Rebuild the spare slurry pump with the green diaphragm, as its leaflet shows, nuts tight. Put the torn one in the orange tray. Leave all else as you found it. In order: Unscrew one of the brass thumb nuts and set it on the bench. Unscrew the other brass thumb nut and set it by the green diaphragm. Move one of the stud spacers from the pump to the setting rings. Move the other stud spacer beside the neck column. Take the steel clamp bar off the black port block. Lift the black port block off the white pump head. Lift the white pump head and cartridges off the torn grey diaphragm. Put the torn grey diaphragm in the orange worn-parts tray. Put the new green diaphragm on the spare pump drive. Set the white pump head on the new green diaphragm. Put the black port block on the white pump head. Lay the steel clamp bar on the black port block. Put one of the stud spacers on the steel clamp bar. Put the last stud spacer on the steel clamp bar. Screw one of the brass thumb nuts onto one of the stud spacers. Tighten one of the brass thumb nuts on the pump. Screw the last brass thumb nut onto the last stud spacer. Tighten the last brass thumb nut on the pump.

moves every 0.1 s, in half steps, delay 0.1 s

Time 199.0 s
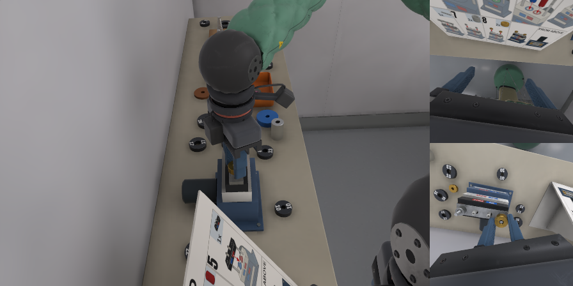C543 R500622370500600500530500404027e580559468 L534603285500600500516500599110e572580169

R503496501500612500500e505464477
R503496501500610500500
R503496501500608500500
R503496501500610500500e505464471
R503496501500612500500
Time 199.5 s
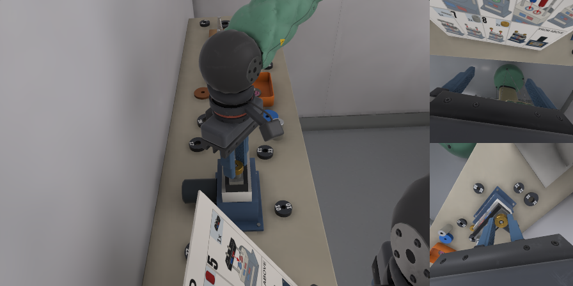C543 R500622370500600500440500420027e583548464 L534603284500600500516500599110e572579169

R503496501500610500500
R503496501500610500500e506460464
R503496501500612500500
R503496501500604500510
R503496501500564500507
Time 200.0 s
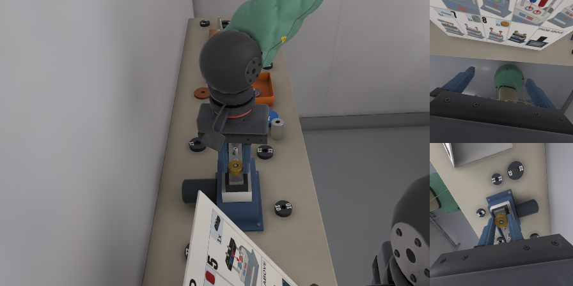C543 R500622370500600500402500522027e588535456 L534603284500600500516500599110e572579169

R503496501500524500500
hold
hold
hold
hold
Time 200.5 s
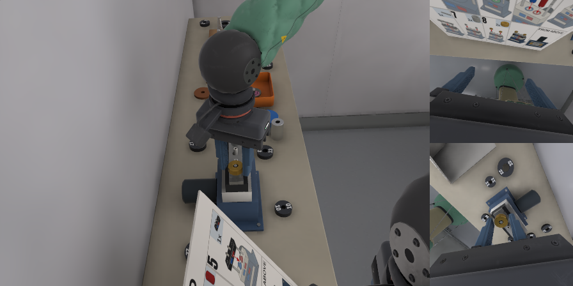C543 R500622370500600500408500540034e590532454 L534603285500600500516500599110e572579169

hold
R503498501
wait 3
R503496501500454500500e479526507
R503496501500406500500
R501498504500390500500
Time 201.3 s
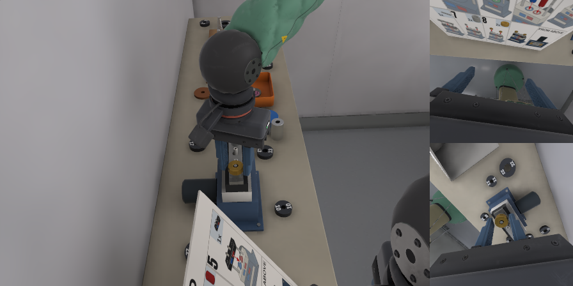C543 R500622370500600500407500536034e589533455 L534603284500600500516500599110e572579169

R501500504500390500500e470554523
R503498501500388500500
R504496499500390500500
R504496501500390500500e474552518
R503498501500388500500
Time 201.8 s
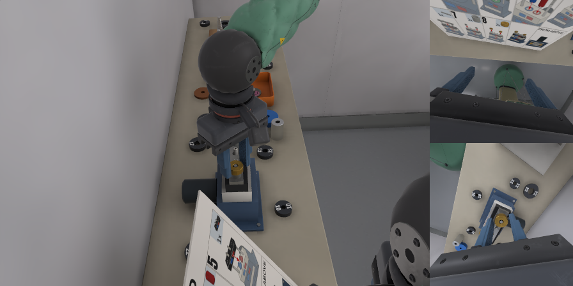C543 R500622370500600500428500431034e584546463 L534603284500600500516500599110e572579169

R503498501498390501500e477548512
R503498503498390501500
R503498503500390500500
R503498501500388500500e476544504
R502498499500390500500
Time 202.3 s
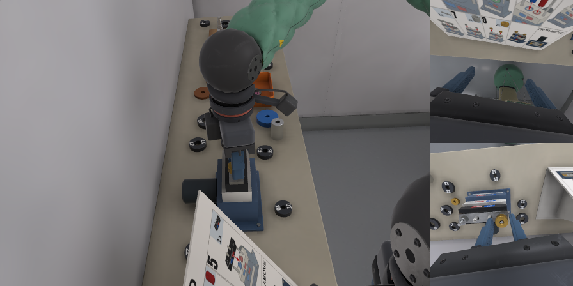C543 R500622370500600500525500403034e580558468 L534603285500600500516500599110e572579169

R503498501500388500500e480540503
R503498503500392500500
R503496501498390501500e482540502
R503498501500390500500
R503498501500390500500e480536498
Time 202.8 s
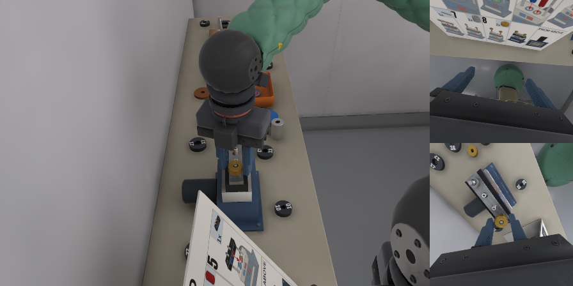C543 R500622370500600500593500463034e577567471 L534603284500600500516500599110e572579169

R503498501500390500500
R503498501500390500500
R503498501500390500500e484534497
R503498501500388500500
R503496501500390500500e487530498
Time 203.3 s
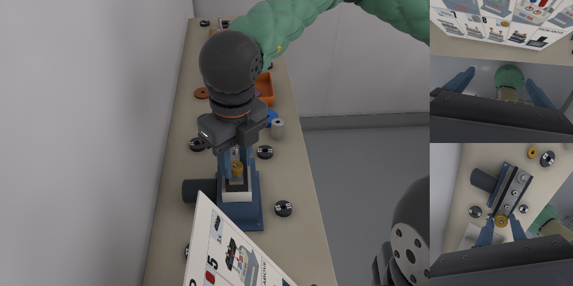C543 R500622370500600500572500570034e574575472 L534603285500600500516500599110e572579169

R503498501500398500500
R503496501500436500500
hold
R503498501500496500500
R503498501500500500466
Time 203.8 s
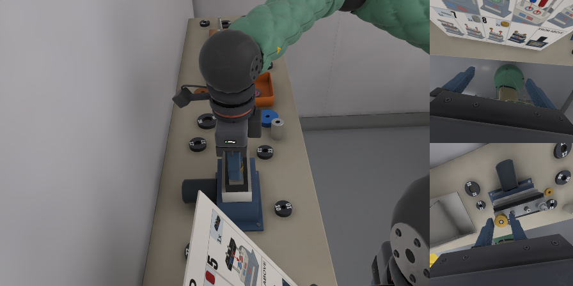C543 R500622370500600500510500600034e573580472 L534603285500600500516500599110e572579169

hold
hold
hold
R503498501500508500500
R503498501500546500500
